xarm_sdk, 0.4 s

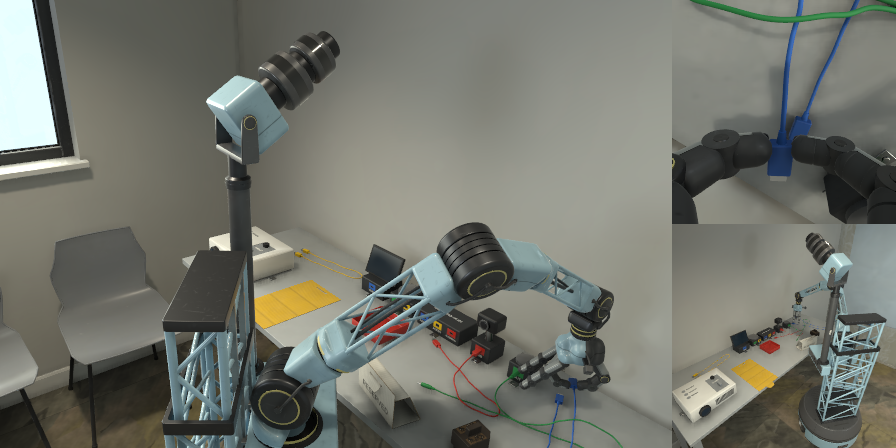R 805 169 874, 7 6 -100, -96 27 -5, 13, tips 0 -21 156, 30 125 157, 0 15 159, -30 125 157. Base. Camera 126 -955 1794, 3 93 -38, 100 -2 2
arm.set_servo_cartesian([805.3, 169.4, 874.3, -177.0, 4.4, -105.4])
arm.set_gripper_position(74)
arm.move_thumb(0.0, -21.4, 156.2)
arm.move_index(30.3, 125.0, 156.7)
arm.move_middle(0.0, 15.1, 159.4)
arm.move_ring(-30.3, 125.2, 156.5)
base.move(0.0, 0.0, 0.0)

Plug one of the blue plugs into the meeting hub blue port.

arm.set_servo_cartesian([729.4, 174.9, 883.1, -165.3, 11.0, -107.6])
arm.set_gripper_position(0)
arm.move_thumb(0.0, -4.1, 146.8)
arm.move_index(30.3, 125.5, 156.7)
arm.move_middle(0.0, -14.1, 139.4)
arm.move_ring(-30.3, 126.0, 155.8)
